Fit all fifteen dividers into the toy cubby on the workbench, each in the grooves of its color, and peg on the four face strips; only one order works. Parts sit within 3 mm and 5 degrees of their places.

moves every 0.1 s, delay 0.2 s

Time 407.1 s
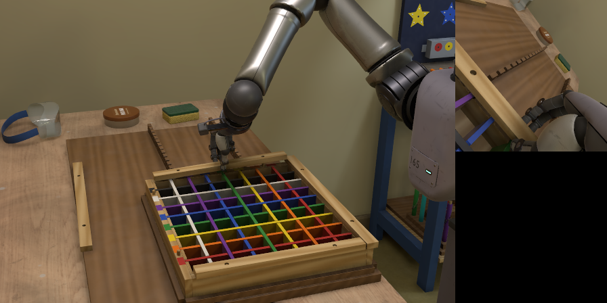C523 R494639553499600499466500594017t513525605i520555605m505554605r492529552e544551575

R501500497500504500500
R501499498500503500500
R502499499
R503499500500499500500
R502499501500498500500
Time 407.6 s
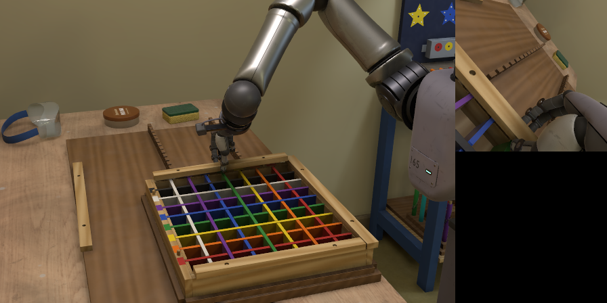C523 R495639552500600499471500596017t513525605i520555605m505554605r492529552e543551574

R501499501500497500500
hold
R500501499
hold
hold
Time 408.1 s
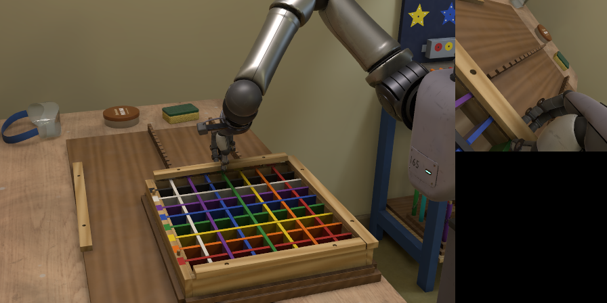C523 R495639552500600499469501595017t513525605i520555605m505554605r492529552e544550575

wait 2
R501499499500501500500
R501498498e499502502
R500498498500502501500
R499498497500502501500
R499499498500501501500
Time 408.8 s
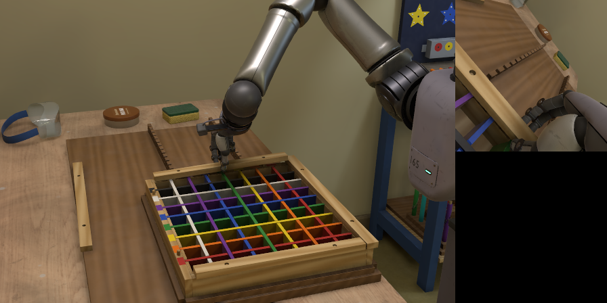C523 R495639552500600499470501595017t513525605i520555605m505554605r492529552e543551575

R499499499500498500500
R499499500500496500500
R499499501500496500500
R500499501500496500500
R501499501
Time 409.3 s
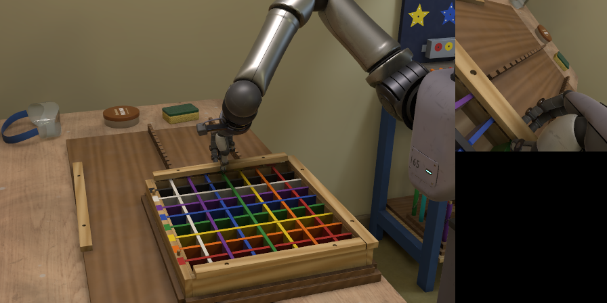C523 R494639552499600499468500595017t513525605i520555605m505554605r492529552e543551575

R502499500500499500500
R503499499500502500500
R503499498500503500500
R502499498500503500500
R500500498
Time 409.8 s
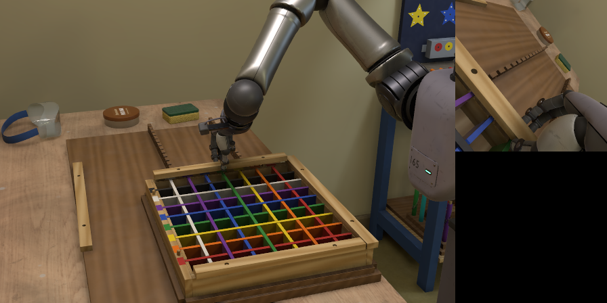C523 R495639552499600499467501595017t513525605i520555605m505554605r492529552e544551575

R500501498501501499500
hold
hold
hold
hold
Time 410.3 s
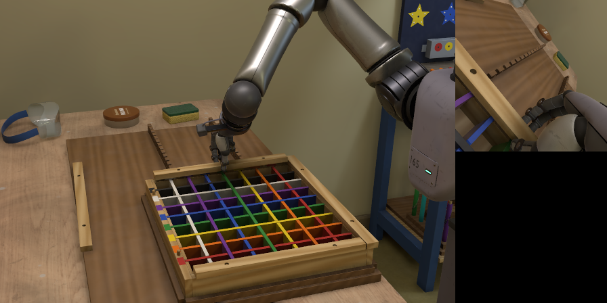C523 R495640552501600500469500595017t513525604i520555605m505554605r492529552e543551574

R500501499
R500502499
R500504499
R501504499
hold
R501501499
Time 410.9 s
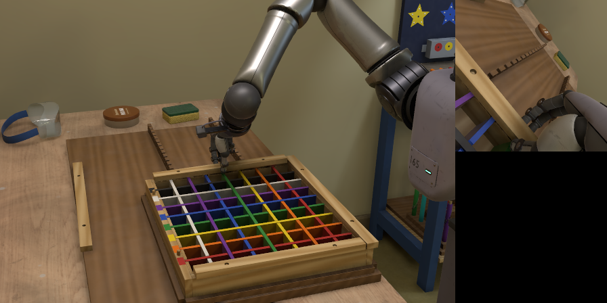C523 R494641552501600500469500595017t513525604i520555605m505554605r492529552e542551574

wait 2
Rt501511497i499495499m500494498
Rt500501500i500499500m500499500
Rt500498500i500501500m500501500
Rt500497500i500503500m500503500
Rt500497500i500504500m500504500
Rt500493500i500506500m500506500r500501501
Rt500493500i500504500r500503502
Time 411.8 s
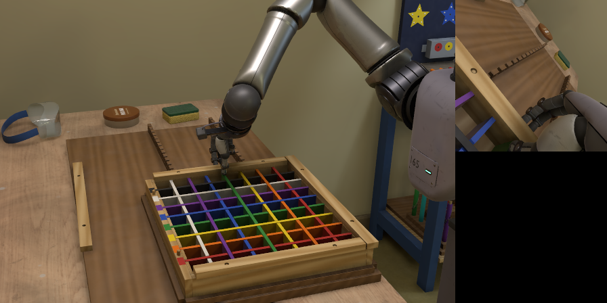C523 R495641552501600500469500595023t513522605i520558605m505558606r492529552e542551574

Rt499493500i500502500
Rr500503502
Rt499497499m500500499
hold
Rt500501500
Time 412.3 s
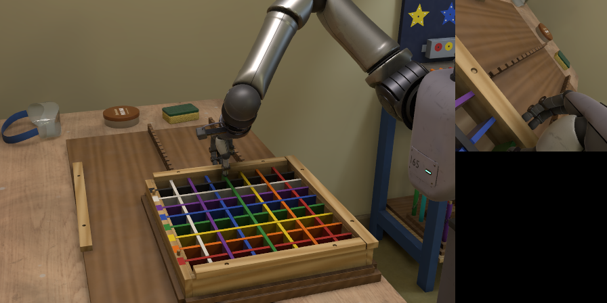C523 R495641552501600500469500595035t512515604i520562605m505562606r492533555e542551574

R501495499t500502500
R501486499
R501479499t500502500e509495507
R501476499
R501481499
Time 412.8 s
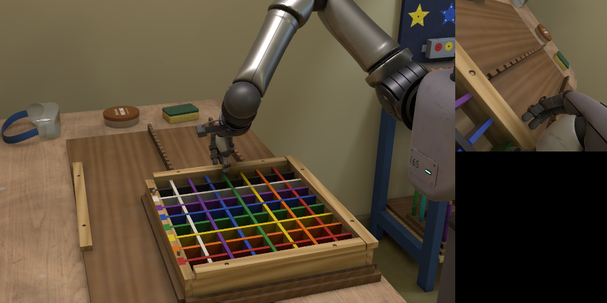C523 R495638552500600500469500595033t512516604i520562605m505562605r492533555e544550575

R500488499
hold
hold
hold
B500498500
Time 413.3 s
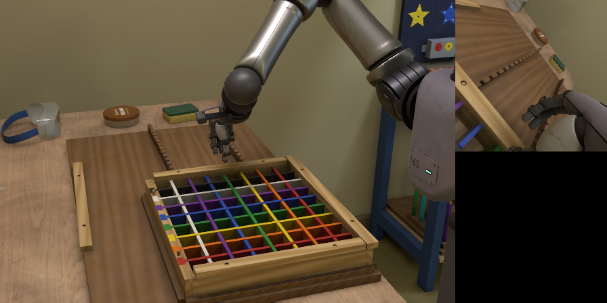C523 R495633552501600500469500595032t512517604i520562605m505562605r492533555e546549576

B500490500
B501476499
B501461499
R499501505499500500500 B502451498
B502451498
B502461499
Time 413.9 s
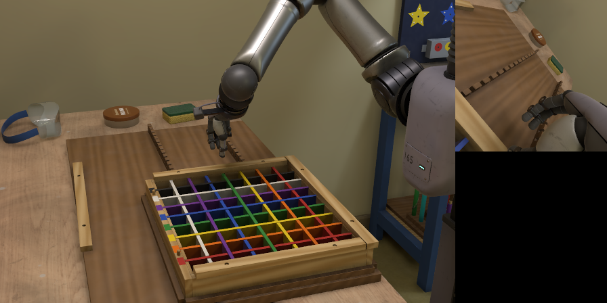C523 R491633563500600500469500595032t512517604i520562605m505562605r492533555e542549590

B501477500
hold
hold
hold
R500500501
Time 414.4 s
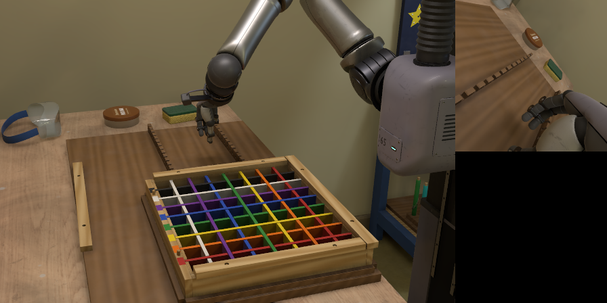C523 R487633577500600500470501595032t512517604i520562605m505562605r492533555e538549600

hold
hold
hold
hold
hold
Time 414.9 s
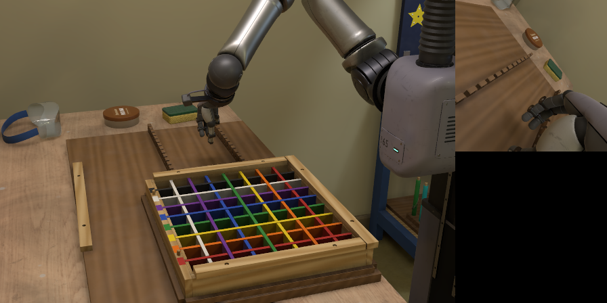C523 R487633577500600500470501595032t512517604i520562605m505562605r492533555e538549601

hold
R494499495500496500500
R487499490500491500500
R475500483500483500500
R466501477500476500500
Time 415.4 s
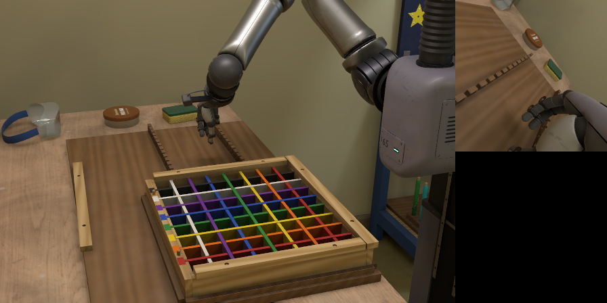C523 R486633576500600500468501595032t512517604i520562605m505562605r492533555e538549600

R457500472500470500500e484510489
R452500469500467501500e482513490
R449500467500465501500e481515490
R448500467500464501500e481517489
R448500466500464501500e481519488
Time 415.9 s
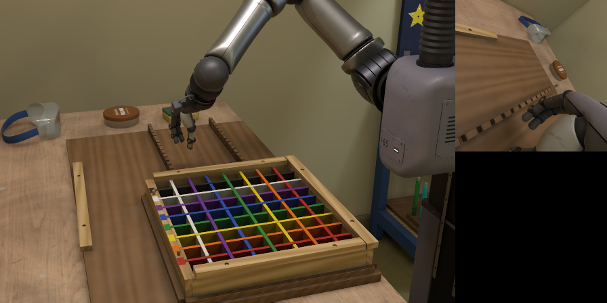C523 R469633566501600500435501576032t512517604i520562605m505562605r492533555e531553595

R448500466500464501500e480521488
R447500466500464501500e479525487
R447500466499464501500
R447500466499464501500
R448499466499464501500
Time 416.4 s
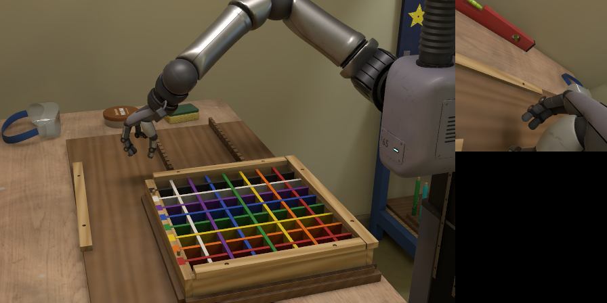C523 R447634553501600501406501533032t512517604i520562605m505562605r492533555e522562589

R452499468500466501500
R457501472500470501500
R468504479499477501500
R478507486499484501500
R489506493
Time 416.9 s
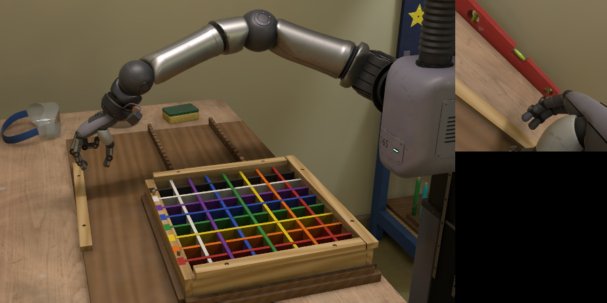C523 R426634540501600501401501485032t512517604i520562605m505562605r492533555e513580578

hold
R500500499
hold
hold
hold
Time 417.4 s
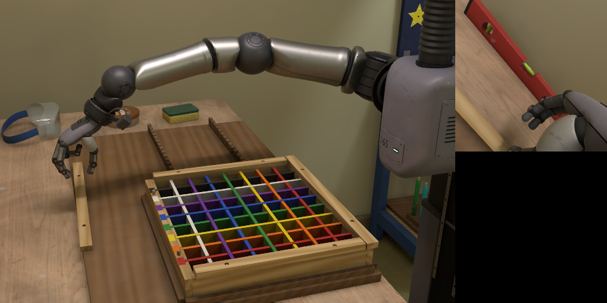C523 R421636538500600500403500475032t512517604i520562605m505562605r492533555e512585575

hold
R502499499
hold
R502498499
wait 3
R501508500
R501517501
R501525501
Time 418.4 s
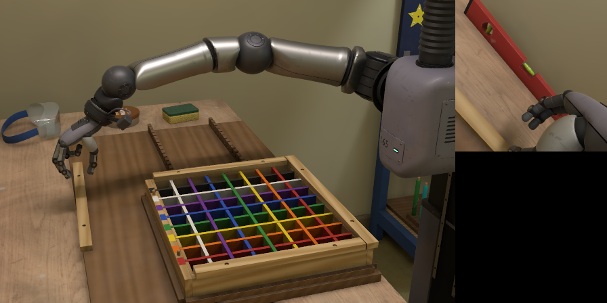C523 R421637537500600500403500475032t512517604i520562605m505562605r492533555e512585575

R501527501
R500526501
R501525501
R501521500
R501517500
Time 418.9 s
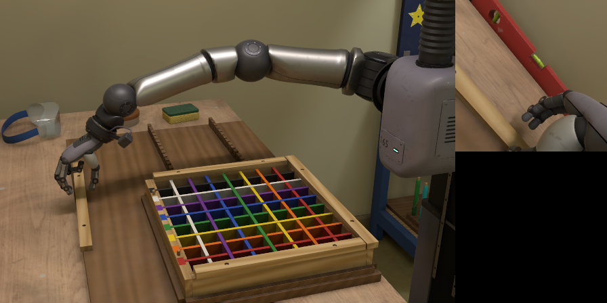C523 R421648538500600500403500475032t512517604i520562605m505562605r492533555e511590574

R501510499
hold
hold
hold
Rt500503500i500496500m500497500
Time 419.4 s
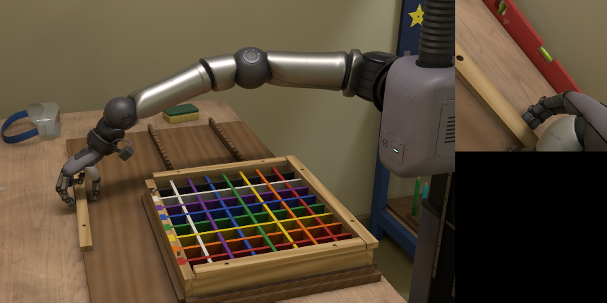C523 R421653538500600500403500475032t512517604i520562605m505562605r492533555e511592574

Rt500504500i500495500m500496500
Ri500495500m500496500
Rt500504500i500495500m500496500
Ri500495500m500496500
Rt500503500i500495500m500496500
Rt500504500i500499500m500496500
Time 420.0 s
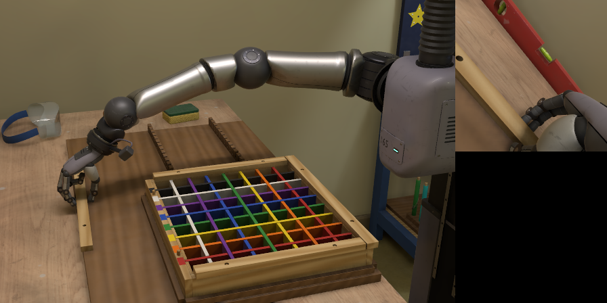C523 R421653538500600500403500475021t513522604i520555605m505556605r492533555e511592574

Rt500499500m500496500
Rt500501500i500498499m501500500
Rt501509498i499494499m500497499r500501499
Rt502517495i499491497m500494497r500500498
Rt502521493i498489497m499492496r500500497
hold
Rm500491497r500500498
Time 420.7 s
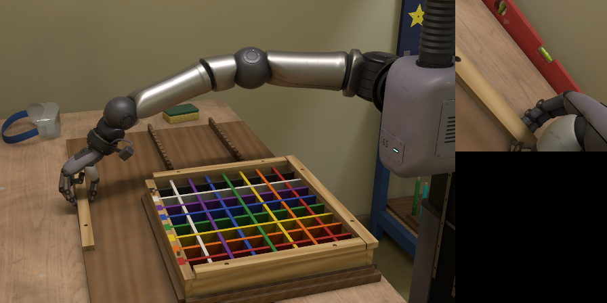C523 R421653538500600500403500475017t513523604i520553605m505553605r492534553e511592574

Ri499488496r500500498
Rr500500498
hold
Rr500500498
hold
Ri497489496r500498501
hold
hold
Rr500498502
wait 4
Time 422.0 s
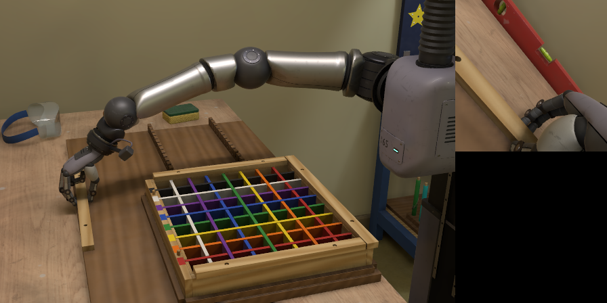C523 R421653538500600500403500475017t513523604i520552605m506553605r492530552e511592574

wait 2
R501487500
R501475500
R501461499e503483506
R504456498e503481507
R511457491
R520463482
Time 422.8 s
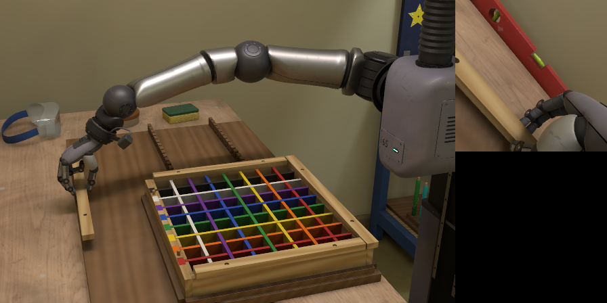C523 R421643538500600500403500475017t513523604i520552605m506553605r492530552e511588575

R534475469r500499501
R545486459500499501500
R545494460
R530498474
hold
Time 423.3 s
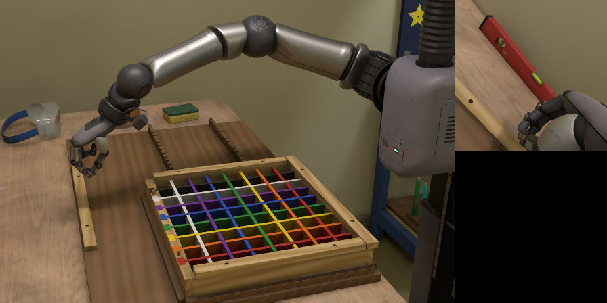C523 R434633526499600500403499474000t514538600i519545603m505545602r492529553e515573578

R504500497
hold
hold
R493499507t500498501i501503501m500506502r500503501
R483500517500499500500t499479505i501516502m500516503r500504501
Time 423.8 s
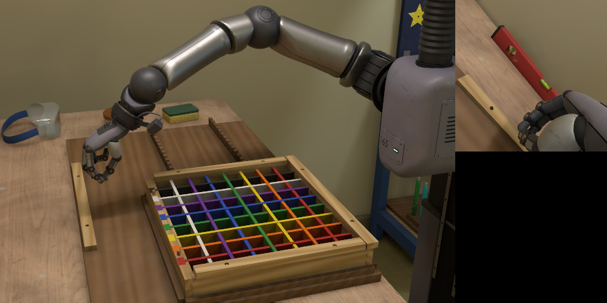C523 R437633523499600500403499474000t514538600i519545603m505545602r492529553e516571577

R469502529i501516502m500516503r500504501
R462504535500498500500r500502502
R465507533
R474509525
R486507514
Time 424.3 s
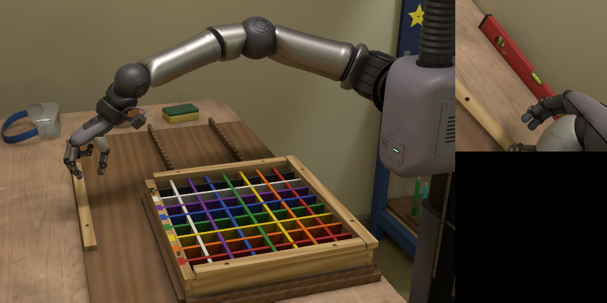C523 R425634534500600500404500472031t512518605i520561605m505561605r492533555e513580577

R495503506501500500500
hold
hold
hold
R501508500
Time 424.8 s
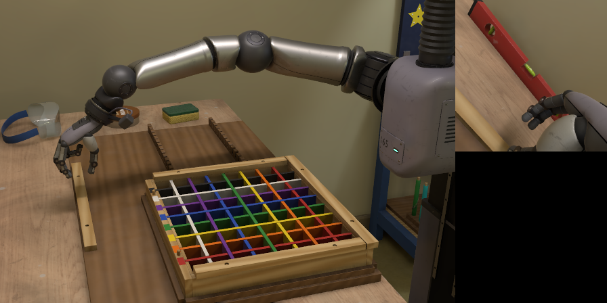C523 R422636538500600500404500472032t513517605i520561605m505562605r492534556e512584576

R501517499
R501525499
R501527499
R501526500
R502525500
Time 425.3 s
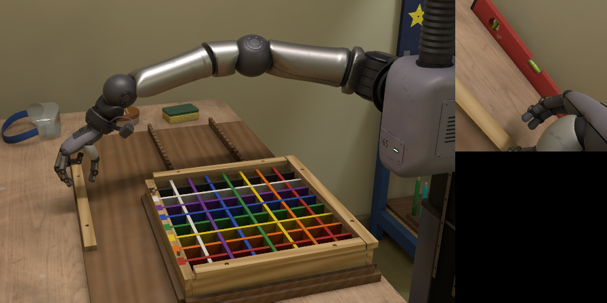C523 R422643538500600500404500472032t513517605i520561605m505562605r492534556e511587575

R502521500
R502517499
R501510499
hold
hold
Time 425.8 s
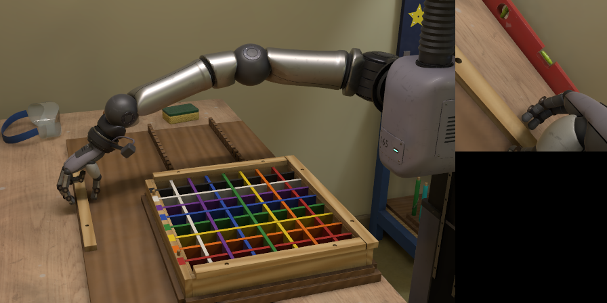C523 R422652538500600500404500472032t513517605i520561605m505562605r492534556e511591574

hold
Rt500505500i500496500m500495500
Rt500506500i500495500
Ri500495500m500494500
Rt500505500i500495500m500494500
Rt500505500i500495500m500494500
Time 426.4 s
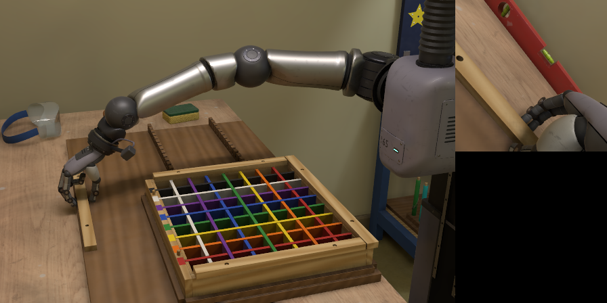C523 R422653538500600500404500472023t513522605i520557605m505557605r492534556e511592574

Rt500500499i500495500m500499500
Rt500504499i500498500m500497499
Rt501513496i499496498m500494497r500500498
Rt502520494i499493497m499491496
Rt502521493i499491497m499490496r500500497
hold
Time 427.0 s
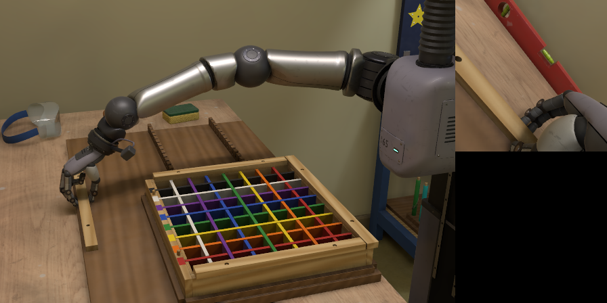C523 R422653538500600500404500472017t513524604i520554605m505553605r492534554e511592574

Rr500500498
Rr500500498
Ri498491497r500500498
hold
Rr500500498
hold
Rr500498501
hold
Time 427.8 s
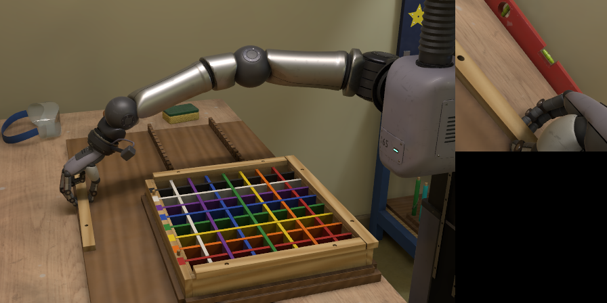C523 R422653538500600500404500472017t513524604i519554605m505553605r492533550e511592574

hold
Rr500498501
Rr500498501
Rr500498501
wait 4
R501487499
R501474499
R501461500e502484506
R503456498
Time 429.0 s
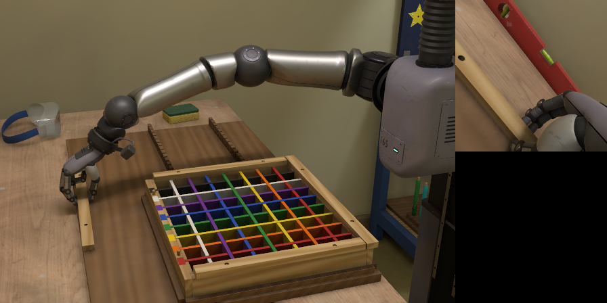C523 R421650538500600500404500472017t513524604i519554605m505553605r492529552e511590574

R511458492
R520463482
R534474469499499500500
R545485459
R553494453e512466500
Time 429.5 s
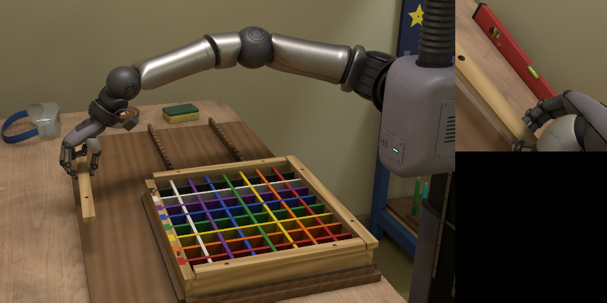C523 R427634533500600500404500472017t513524604i519554605m505553605r492529552e513579578

R556497451500499500500e512469492
R556498449e512472486
R556498449500499500500e512474480
R555499450500499500500
R552500454
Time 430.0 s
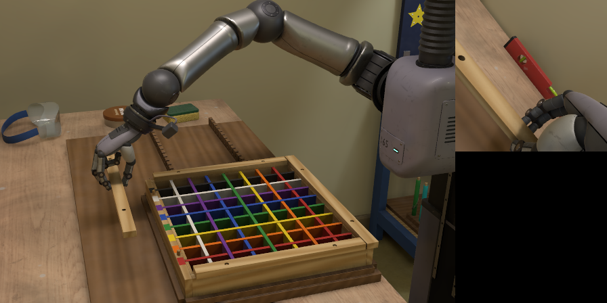C523 R449632512499600500405499470017t513524604i519554605m505553605r492529552e518565574

R542505463500499500500
R530508474
R516508486
R507504494
hold
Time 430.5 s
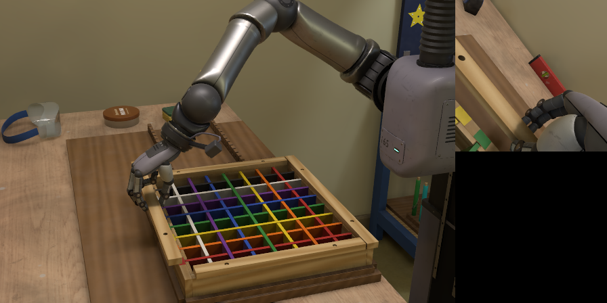C523 R465634497499600500405499469017t513524604i519554605m505553605r492529552e522560565

hold
hold
R505500501
R509501502
R511502503
R511503503e501498505
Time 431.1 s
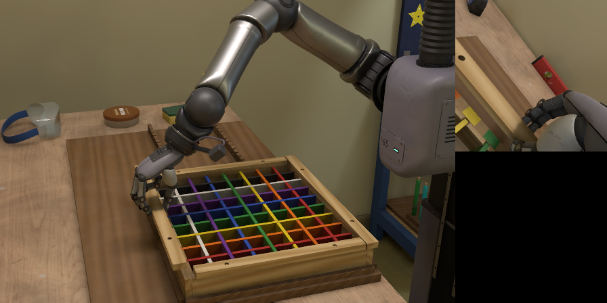C523 R466635497499600500405499469017t513524604i519554605m505553605r492529552e522559564

R507504502e500500504
R504504501
R501504500
R501505500
R501504500
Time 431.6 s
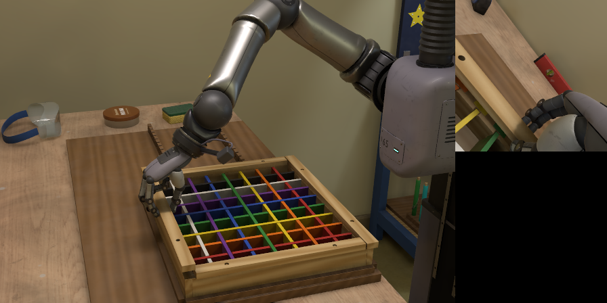C523 R468637498499600500405499469017t513524604i519554605m505553605r492529552e523559565

R502504500
R502504500
hold
R501502499
hold
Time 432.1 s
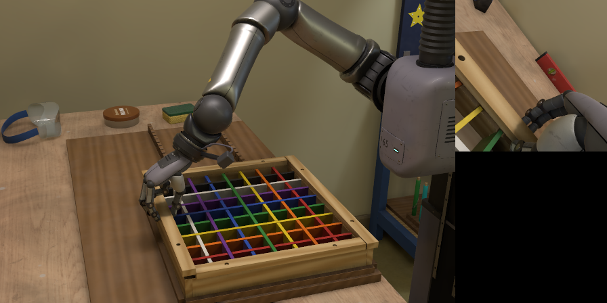C523 R469639498499600500405499469017t513524604i519554605m505553605r492529552e522559565

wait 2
R501500500
R501502500
R501503500
R501504500
hold
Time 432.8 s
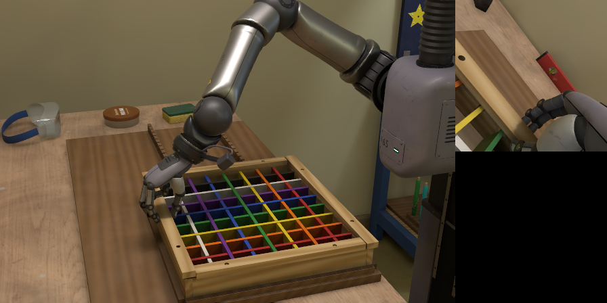C523 R469640498499600500405499469017t513524604i519554605m505553605r492529552e522560564

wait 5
R501500500
hold
hold
Rt501510497i499495498m500495498
Rt500499500i500499500m500499500
Rt500498500i500501500m500501500
Rt500498500i500503500m500503500
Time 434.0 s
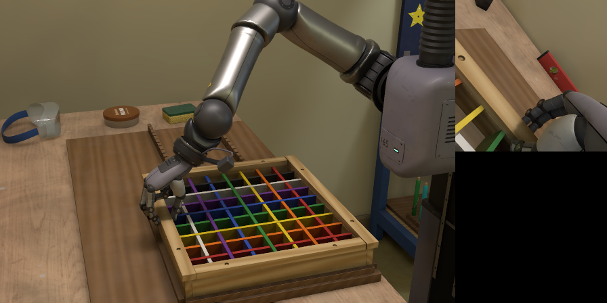C523 R469641498499600500405499469017t513524604i519554605m505553605r492529552e522560564

Rt500497500i500504500m500504500
Rt500493500i500508500m500509500r500501501
Rt500485500i500515500m500516500r500503502
Rt500479500i500522500m500522500
Rt500475499i500524500m500525500r500503502
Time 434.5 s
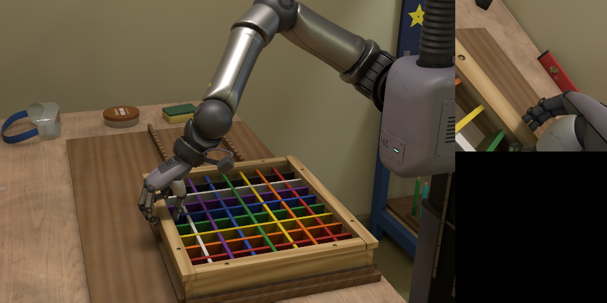C523 R469641498499600500405499469031t513517604i519561605m505561606r492530553e522560564

Ri500517499m500519499
Rt500489498i500509498
hold
hold
hold
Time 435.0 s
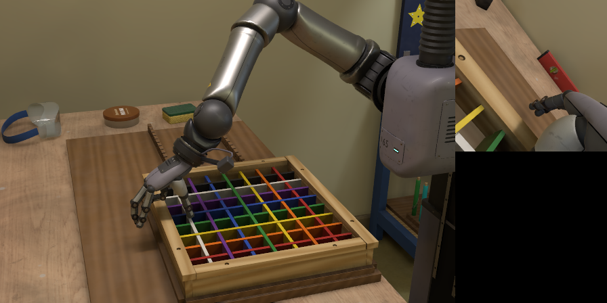C523 R469641498499600500405499469081t512490603i519586605m505589605r492533555e522560564

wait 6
R501493500
R501482499
R501469499
R502460500
R504455501e509486514
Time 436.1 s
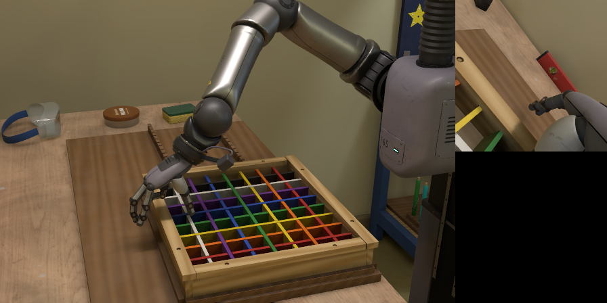C523 R469638498499600500405499469081t512489603i519586605m505590605r492533555e523558565

R507453502e510485516
R514455504e512483517
R523458506e516480518
R534466509e520478520
R542474511e523478521
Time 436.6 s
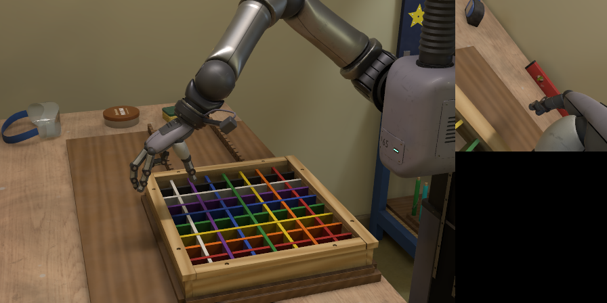C523 R471620499499600499405499469081t512489603i519586605m505590605r492533555e528551572

R544484513e522480520
R540492511e519484517
R529497508
R516499504
hold
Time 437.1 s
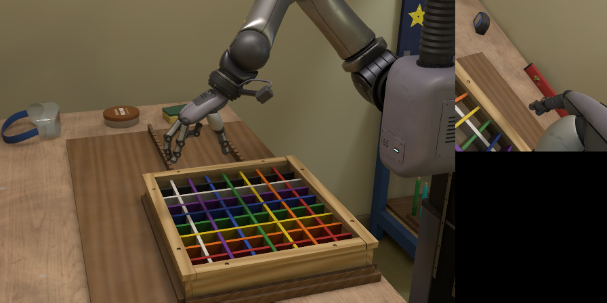C523 R488611504499600499405499469081t512489603i519586605m505590605r492533555e537543579

hold
hold
hold
hold
hold
